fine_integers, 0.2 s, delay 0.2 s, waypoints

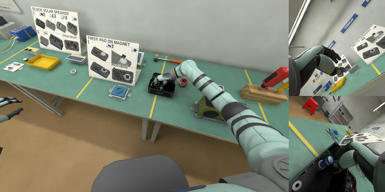R 563 -170 42, 7 19 -98, 28 94 21, 4, tips 14 30 104, 19 47 106, 7 46 105. L 426 452 171, 78 -25 -57, -55 18 -82, 23, tips 13 -21 105, 20 -57 106, 6 -57 106. Base. Head -8 47. Camera 138 -11 553, 57 -10 -81, -15 -99 2
56263,-17026,4189,4413,30558,3156,377,1444,3018,10383,1874,4710,10553,661,4600,10529,42593,45247,17149,-14034,19328,-10063,2314,1299,-2125,10460,2042,-5706,10583,563,-5691,10553,0,0,0,-1474,8181

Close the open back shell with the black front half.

56263,-17026,4190,4414,30558,3157,1302,1356,2559,10381,1820,5239,10561,527,5110,10537,42566,45222,17172,-14122,19243,-10012,2305,1313,-2132,10461,2041,-5696,10581,562,-5694,10549,-30,-55,-1,-1470,8179
